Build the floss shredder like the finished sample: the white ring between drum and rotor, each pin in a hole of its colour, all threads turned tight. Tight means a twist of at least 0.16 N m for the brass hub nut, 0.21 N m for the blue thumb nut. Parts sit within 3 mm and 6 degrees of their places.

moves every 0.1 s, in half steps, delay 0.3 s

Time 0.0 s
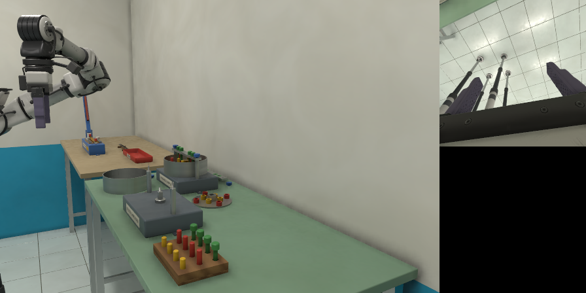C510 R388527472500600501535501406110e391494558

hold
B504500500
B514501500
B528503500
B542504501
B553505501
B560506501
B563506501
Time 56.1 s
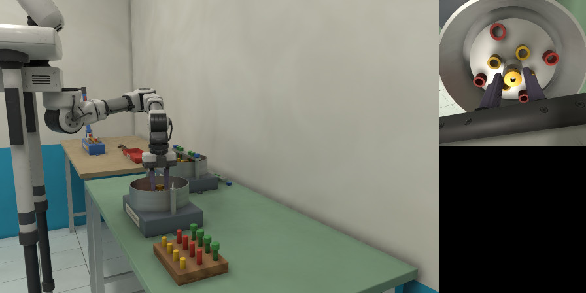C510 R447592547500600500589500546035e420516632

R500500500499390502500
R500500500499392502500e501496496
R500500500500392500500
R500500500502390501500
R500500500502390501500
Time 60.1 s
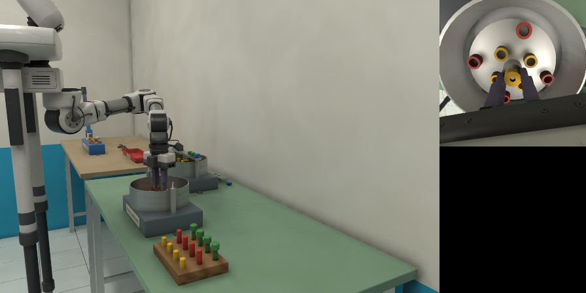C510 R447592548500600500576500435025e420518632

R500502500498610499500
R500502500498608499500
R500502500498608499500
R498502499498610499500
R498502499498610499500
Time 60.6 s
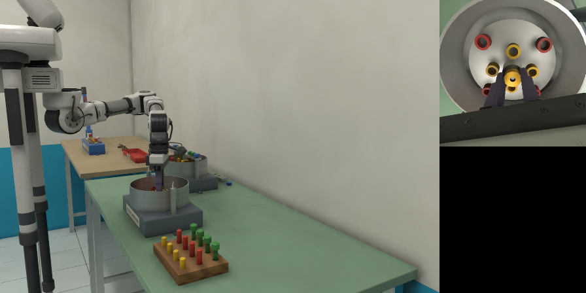C510 R447592548500600500488500401025e420520632

R498502499498602499500
R498502499498566499500
hold
hold
hold
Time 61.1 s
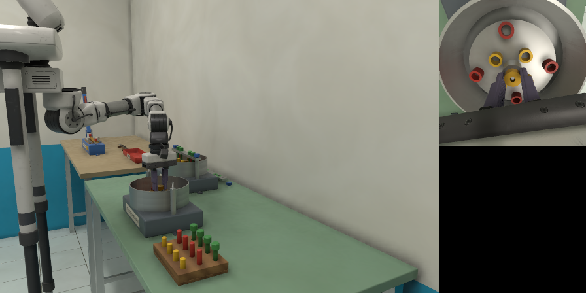C510 R447592548500600500413500450025e420521632

R498502499500500500510
hold
hold
hold
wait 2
R502500499500476500500
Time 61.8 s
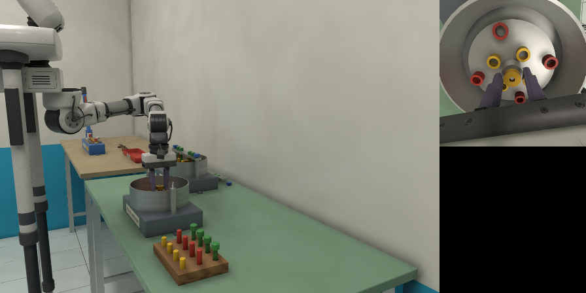C510 R447592548500600500411500454035e420521632

R502500501500436500500e499506502
R500500500500404500500
R500500500500392500500
R500500500500390500500
R500500500499390502500
R500500500499392502500
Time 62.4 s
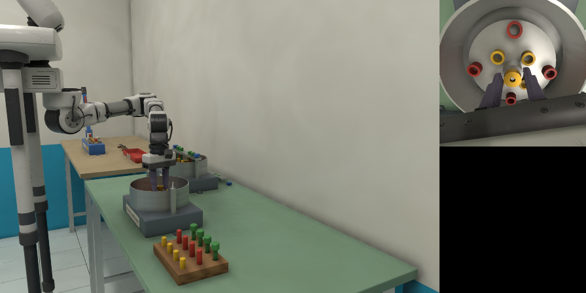C510 R447592548500600500435500424035e420522632

R500500500500392500500
R500498500500390500500
R500498500500390500500
R500500500500390500500e500500500
R500502500500392500500
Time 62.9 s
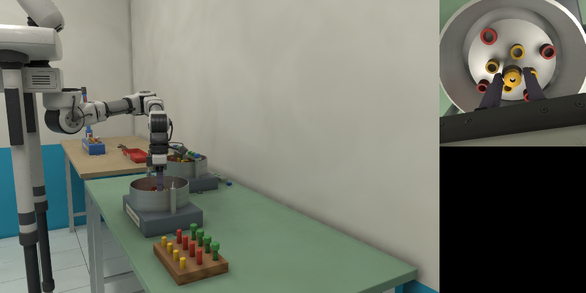C510 R447592547500600500527500404035e420520632

R500500500499392502500
R500500500499390502500
R500500500500390500500
R500500500500392500500
R500500500500414500500
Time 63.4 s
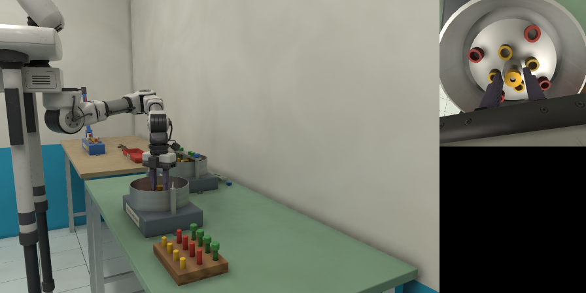C510 R447592548500600500595500469035e420518632

R500500500500456500500
R500500500500488500500
hold
R500500500500500500480
hold
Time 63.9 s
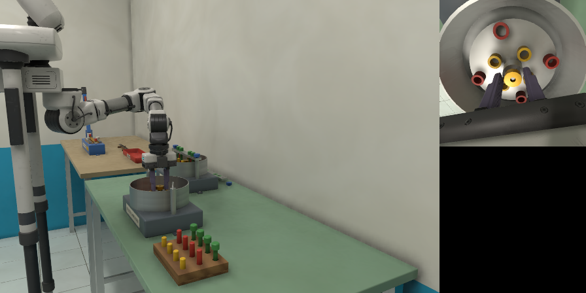C510 R447592547500600500589500545035e420516632

hold
hold
hold
hold
R500500500500524500500
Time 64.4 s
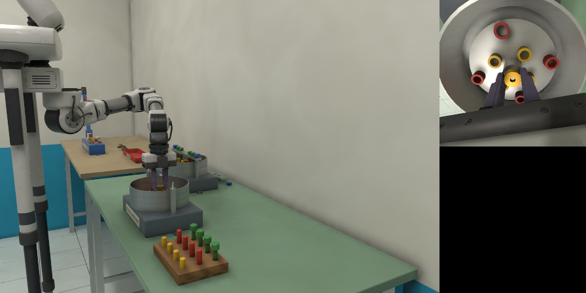C510 R447592548500600500589500546026e420516632

R500500500500566500500
R500500500500596500500
R500500500500606500500
R500500500500608500500
R500500500500610500500
R500500500500610500500
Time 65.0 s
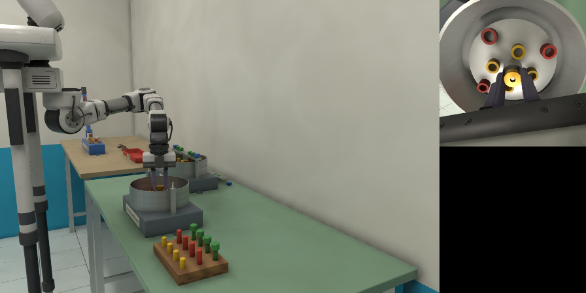C510 R447592548500600500600500508025e420517632

R500500500499608498500
R500500500499608498500
R500500500500608500500e502514501
R500500500500600500500
R500500500498582499500
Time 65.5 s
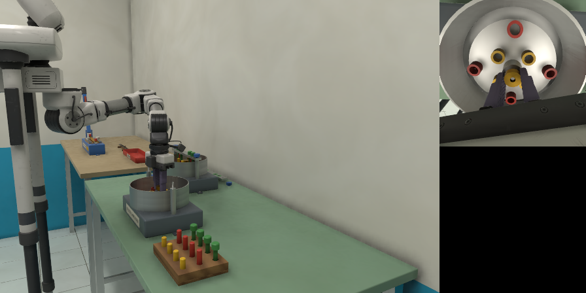C510 R447592548500600500563500422025e420519632

R500500500498566499500
R498500499498554499500
R498500499500540500500
hold
R500500500500508500500
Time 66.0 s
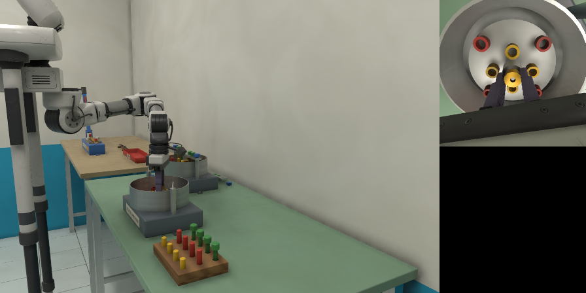C510 R448592548500600500489500401026e420521632

hold
hold
R500500500500502500511
hold
hold
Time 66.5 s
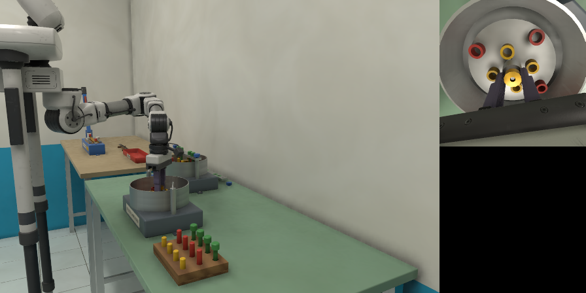C510 R447592548500600500472500404027e420521632

hold
hold
hold
R500488500
R501464498
R502438492
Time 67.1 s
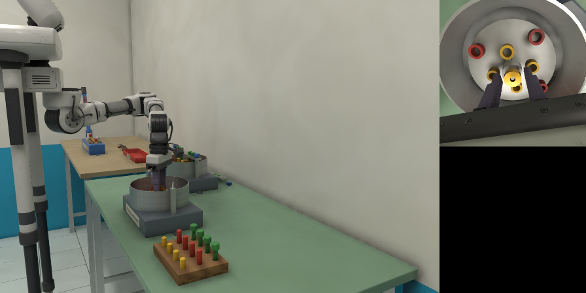C510 R447592548500600500471500404038e420521632

R506414479
R514414456
R521432429500498500500
R527458406500498500497
R532482395
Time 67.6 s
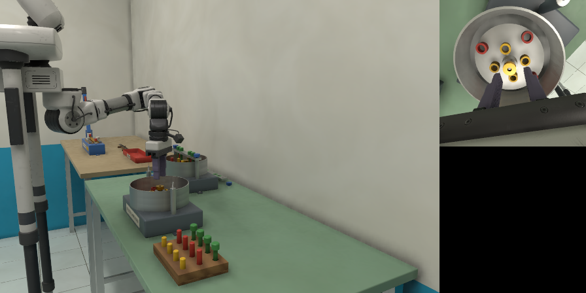C510 R448578545500600500471500404038e420515631

R533500393
R532512395
R532520395499498498500
R532526395
R530530394498498499496
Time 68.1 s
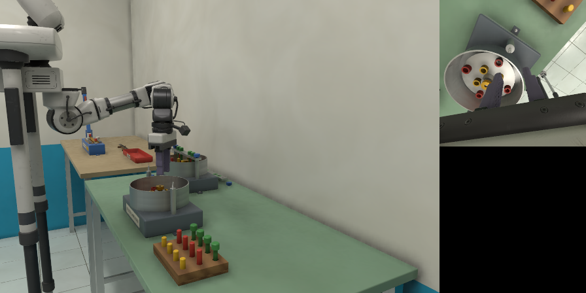C510 R456571520499600501472500404035e436509610

R532532397
R531534399
R531536399
R531538399501498498500
R531538399
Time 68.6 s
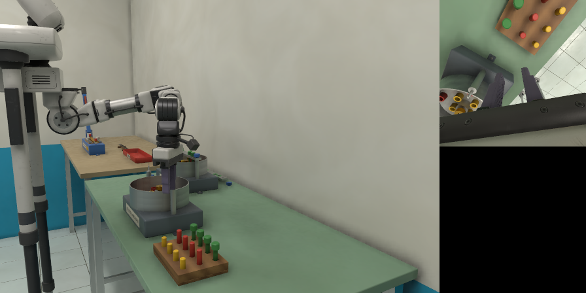C510 R464578493499600500473500404031e447514583

R531538399499500498497
R533540399
R531542407499498498496
R527542416
R521538435
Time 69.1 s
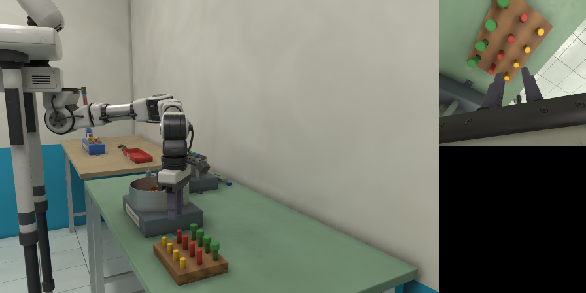C510 R472587466499600500474500403031e449521555

R515532459
R510524480
hold
R502502499
hold
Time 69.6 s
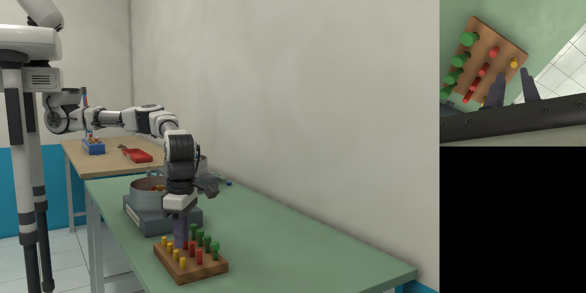C510 R477597449499600501475500403027e444529533

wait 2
R499522502
R499542502
R499546502
R500534500
R500528500
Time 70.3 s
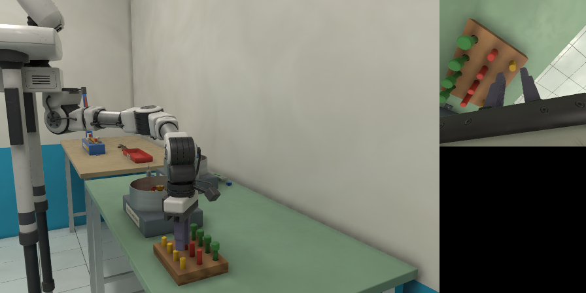C510 R477599448500600500475500403027e444530531

R499526502
R500516500
R500506500
hold
R500500500500500500473
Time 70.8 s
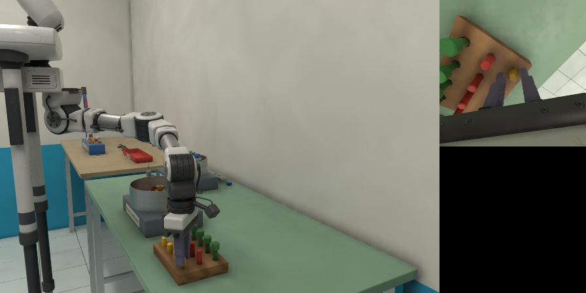C510 R477608449500600500475500403027e444535531

hold
hold
hold
hold
hold
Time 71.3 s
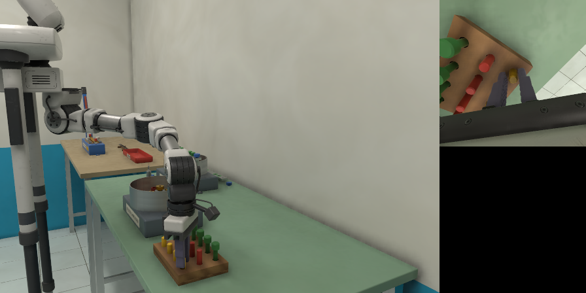C510 R477609449500600500475500403014e443536531

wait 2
R500478500
R499452502
R494426513
R488416530
R481420555
R472434575
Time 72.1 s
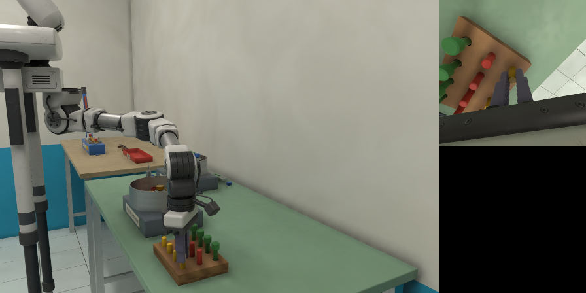C510 R477605449500600500475500403013e444533532

R466450590499502502500
R464458596
R463466598
R463470600
R461474601501502502500
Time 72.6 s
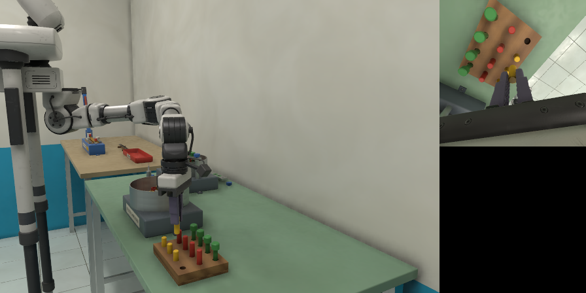C510 R471586464501600499474500403013e449521551

R462478602
R462482602
R462484602
R460484603
R460486603501502502500
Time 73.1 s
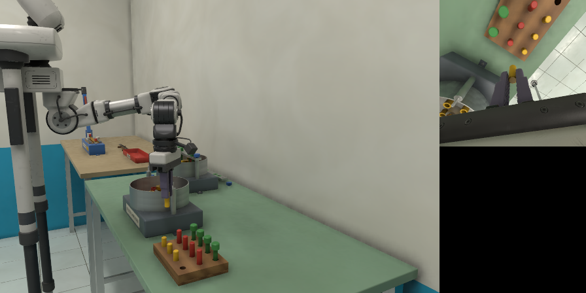C510 R462578489501600499473499404013e448514579

R462488604
R462492602
R462496602
R462502602502502501500
R462512602
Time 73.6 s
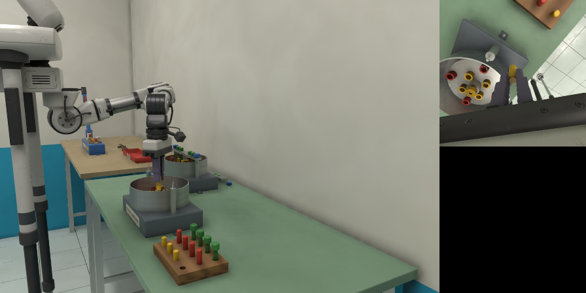C510 R452574516500600499472500404013e439511605

R463522598
R471538579
R478548558
R487546532
R494534513500502500500
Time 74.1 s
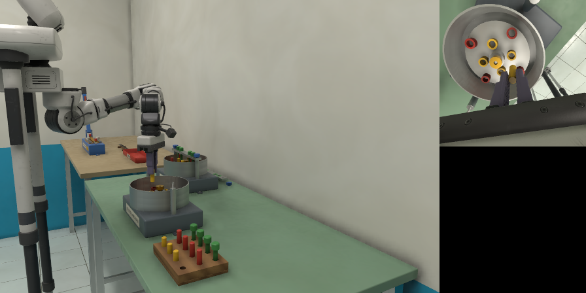C510 R442576542500600500471500404013e421512630

R499518504
hold
hold
R501500498
hold
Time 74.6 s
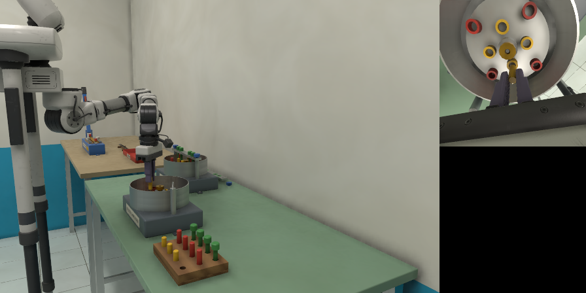C510 R439585550500600500471500404013e414517637

hold
R502502501
R502506501
R502510501
R502516501
R500524500
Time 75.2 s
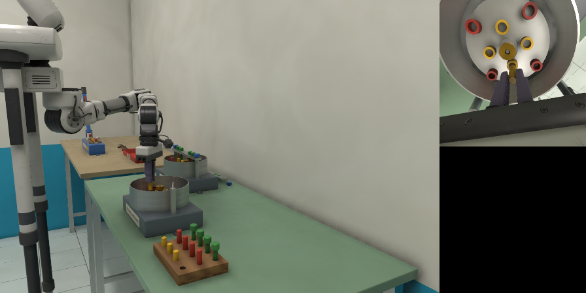C510 R439585550500600500471500404013e414518637

R500528500
R500520500
hold
hold
R500502500499500502511
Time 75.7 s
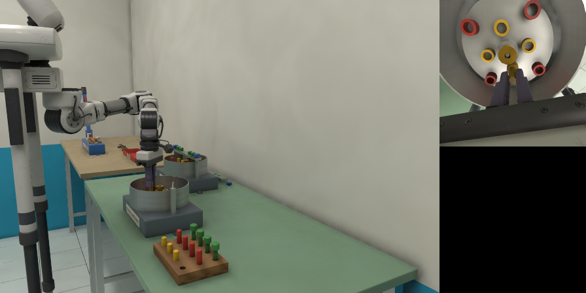C510 R439590550500600500471500404013e415520636

hold
hold
hold
hold
hold
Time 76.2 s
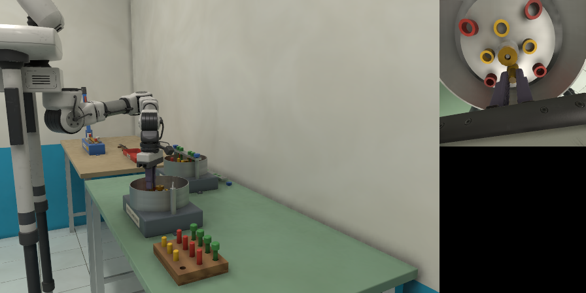C510 R439591550500600500471500404013e415520636

R500496500
R500476500
R501454496500498500500
R508444479501494498500
R515446459500486500500
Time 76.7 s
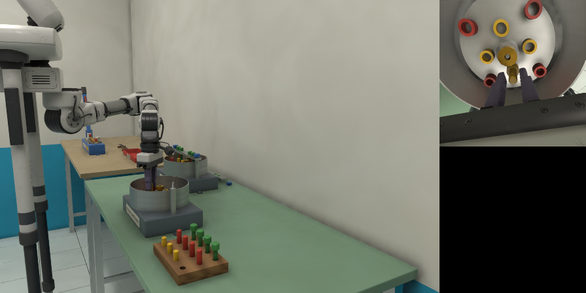C510 R439591550500600500471500404024e415520636

R525462428500478500500
R534482405500472500500
R537498394500468500500
R539508394500466500500
R539512394500466500500
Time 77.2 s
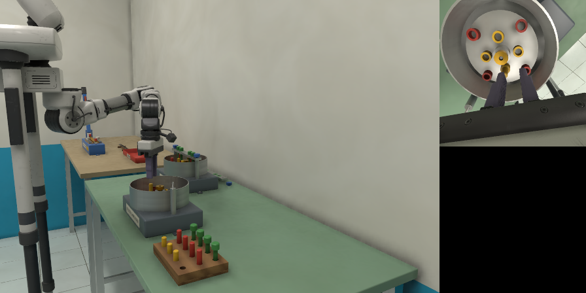C510 R442579542500600500480500402024e421514630

R536518396500468500500
R536520396499468498500
R538522396499468498500
R538524396498468499500
R538524396500468500500
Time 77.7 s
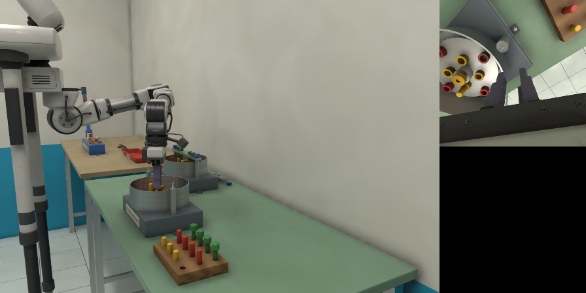C510 R452581515499600500509500400024e440512603

R538526396500468500500
R536526396499468498500
R538528396499468498500
R537530400499468498503
R535534408498470499500
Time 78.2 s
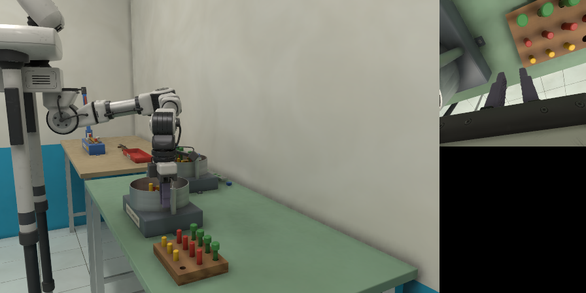C510 R461587488499600501538501407024e449517575

R529532421498476499500
R521530446499484498500
R515524469499490498500
R507516488
R503506497
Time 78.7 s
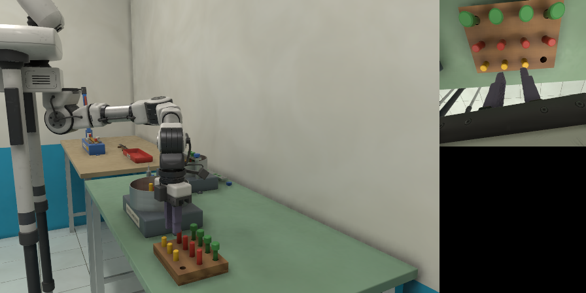C510 R470595463499600500561501421027e449524549

hold
hold
R500520500
R500542500
R500554500
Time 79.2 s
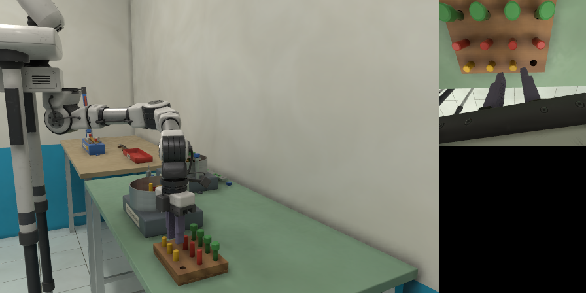C510 R472598459500600500565500424027e448526544

R500548500
R500530500
hold
hold
R500500500500500500473
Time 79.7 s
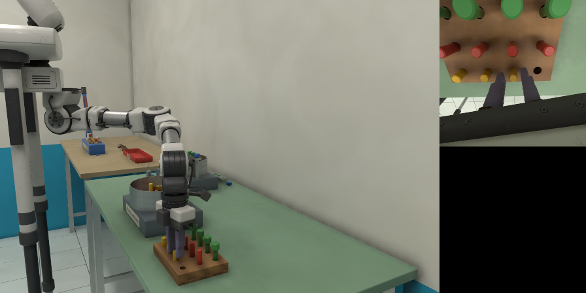C510 R472608458500600500565500424027e448531544

R500500500
hold
hold
hold
hold
hold
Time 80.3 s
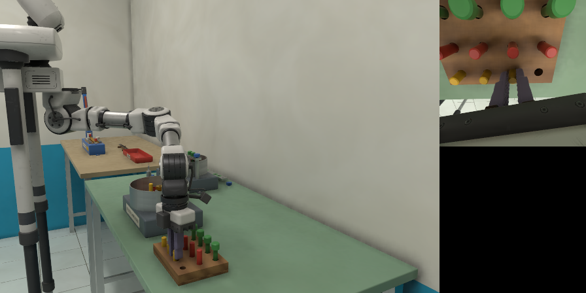C510 R472609458500600500565500424013e448532543

hold
R500476500
R499452502
R496426515
R490416530
R481418555500498500500
R474432576
